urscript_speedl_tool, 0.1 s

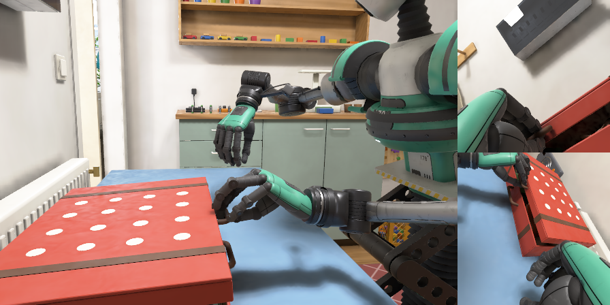R 30 163 863, 1 100 0, -53 0 -85, 23, tips 15 28 124, 21 65 125, 4 65 125, -13 66 121, -28 68 109. L -8 192 551, -88 47 -12, 46 88 7, 0, tips 15 -38 124, 21 -50 125, 4 -49 124, -12 -72 121, -28 -49 110. Base. Camera 304, 0 17 99, 100 -1 0

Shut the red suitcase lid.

speedl(in_tool([0.000, 0.000, 0.000, 0.00, 0.00, 0.00]), a=5) # right
rq_move(195) # right
set_thumb([0.000, 0.000, 0.000]) # right
set_index([0.000, 0.000, 0.000]) # right
set_middle([0.000, 0.000, 0.000]) # right
set_ring([0.000, 0.000, 0.000]) # right
set_little([0.000, 0.000, 0.000]) # right
speedl(in_tool([-0.002, 0.024, 0.005, 0.03, 0.04, -0.01]), a=5) # left
rq_move(255) # left
set_thumb([0.000, 0.000, 0.000]) # left
set_index([0.000, 0.000, 0.000]) # left
set_middle([0.000, 0.000, 0.000]) # left
set_ring([0.000, 0.000, 0.000]) # left
set_little([0.000, 0.000, 0.000]) # left
set_base([0.000, 0.000, 0.00])
